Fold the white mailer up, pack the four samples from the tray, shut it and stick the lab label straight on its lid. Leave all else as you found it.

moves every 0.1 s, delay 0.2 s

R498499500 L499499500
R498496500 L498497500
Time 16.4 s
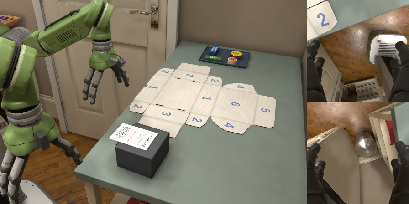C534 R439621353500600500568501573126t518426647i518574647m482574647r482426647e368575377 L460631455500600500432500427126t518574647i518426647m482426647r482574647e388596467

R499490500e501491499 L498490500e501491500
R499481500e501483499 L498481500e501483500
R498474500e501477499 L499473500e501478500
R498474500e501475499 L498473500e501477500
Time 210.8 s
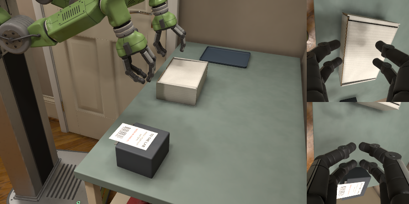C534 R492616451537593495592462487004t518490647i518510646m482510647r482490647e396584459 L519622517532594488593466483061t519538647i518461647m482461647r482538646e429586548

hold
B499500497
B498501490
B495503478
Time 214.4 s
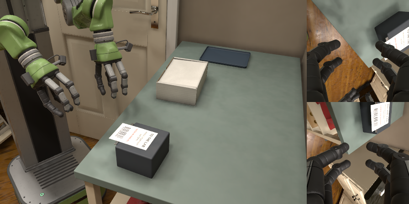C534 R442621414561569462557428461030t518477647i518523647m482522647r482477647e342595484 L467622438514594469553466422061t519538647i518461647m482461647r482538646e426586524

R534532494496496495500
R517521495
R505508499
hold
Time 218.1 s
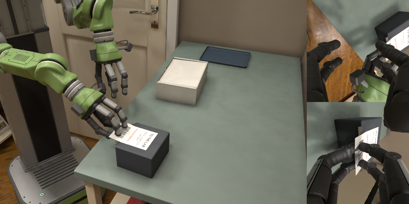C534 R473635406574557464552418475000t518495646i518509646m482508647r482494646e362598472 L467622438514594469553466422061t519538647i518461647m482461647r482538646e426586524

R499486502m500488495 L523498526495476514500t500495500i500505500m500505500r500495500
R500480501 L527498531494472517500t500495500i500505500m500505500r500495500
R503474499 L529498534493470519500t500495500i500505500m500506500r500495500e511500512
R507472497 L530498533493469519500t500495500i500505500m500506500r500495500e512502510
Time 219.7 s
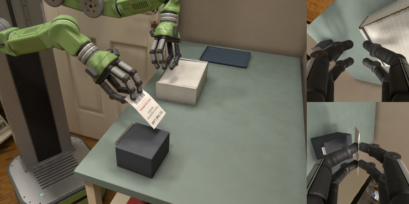C534 R486611418574557465552418476000t518496646i518508646m482506646r482494646e371589473 L510620480490584447572543554014t519515647i518485647m482486647r482517647e444581539

R523498556501497500500 L520499522503473525500t500497499i500505498m500505498r500496499
R523499557 L520498522504473525500t500499500i500501500m500501500r500497500e529487506
R523497558500498499500e512497510 L519498522504473525500e529495507
R523499558500498500500 L520499523504473524500m500498500
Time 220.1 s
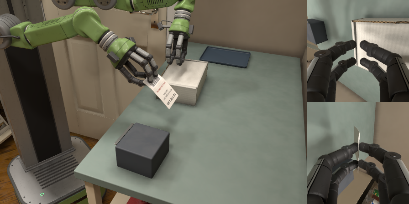C534 R497611441575558467553418477000t518496646i518508646m482506646r482494646e376588480 L520620489481581445528558576004t519510647i518490647m482490647r482511647e456573540

R524497557500498500500 L520498523503473524500m500499500
R524498557500498500500 L520498523503473525500
R523499557500498500500 L519499523503473525500
R523498556500498500500 L519499522504474524500
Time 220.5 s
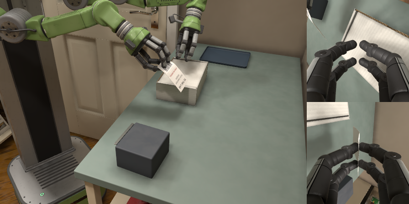C534 R508610465576557469553418478000t518496646i518508646m482506646r482494646e384586488 L528620498475577441477554581004t519510647i518490647m482490647r482510647e467568543

R523499556500497500500 L519499522504474524500
R522502554 L520498522504473524500
R518508542 L519499521503473525500
R513513526501499499500 L516501517503474523500
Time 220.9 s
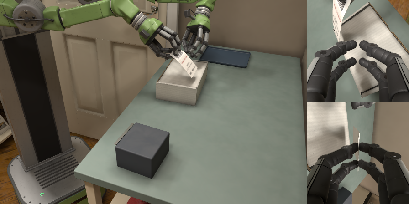C534 R519610487576558471554418480000t518496646i518508646m482506646r482494646e394579497 L537620507471570435433533566004t519510647i518490647m482490647r482510647e478564548

R506511512 L509505506503480518500
L502508495502487511500
R498498499500499500500 L498506493501494505500
R498498499
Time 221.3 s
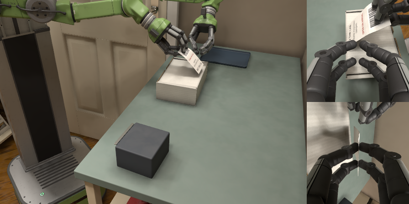C534 R526615500577557472554418480000t518496646i518508646m482506646r482494646e401575503 L545621513473565429408504539004t519510647i518490647m482490647r482510647e486562553

hold
R498499501
R498499501e502491501
R498502500e502492500
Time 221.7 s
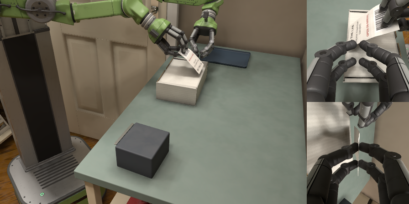C534 R526615500577557472554418481000t518496646i518508646m482506646r482494646e402575503 L545622511474564428406499534004t519510647i518490647m482490647r482510647e486562552

R497505499e502497500
R495509499e500504500
R494507501e498505500
R492508502
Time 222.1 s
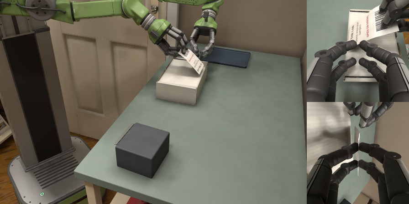C534 R526616500577558472554418481000t518496646i518508646m482506646r482494646e402573503 L545623511474564428406500534004t519510647i518490647m482490647r482510647e486562553

R490510503 L497498499
R491512503 L495499493
R492513502e499502501 L493500485e494513493
R494513501e501497501 L490501478e489522489
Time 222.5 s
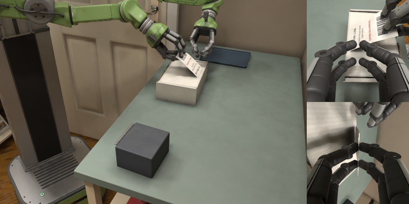C534 R524620501577557472554418481000t518496646i518508646m482506646r482494646e400576503 L545622511474564428406500534004t519510647i518490647m482490647r482510647e486562552

R495512500e502495501 L489500473e487526487
R496507500e502496501 L488503471e488523487
L489505472
L491509479
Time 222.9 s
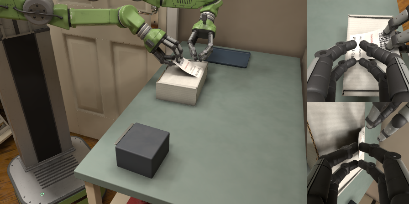C534 R522626501577557472554418481000t518496646i518508646m482506646r482494646e399577503 L542623503474565428406500534004t519510647i518490647m482490647r482510647e482569548

L493512487
L496512494
L497511498
R498499500 L498511500
